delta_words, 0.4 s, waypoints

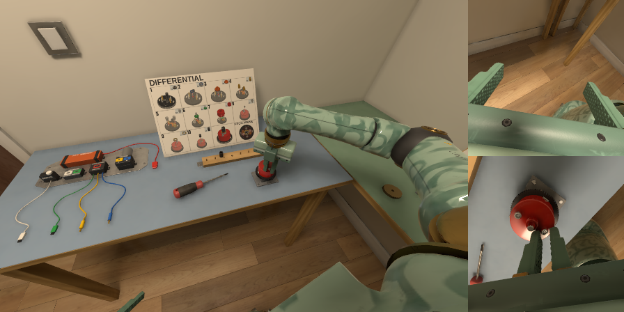R 117 442 384, -1 100 1, 90 1 -45, 13. L -211 625 40, 45 52 73, 88 -9 -47, 110. Base. Camera 1323, 0 71 71, 100 0 0

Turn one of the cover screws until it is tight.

R right 5 ccw 54 L right 0 B500500500
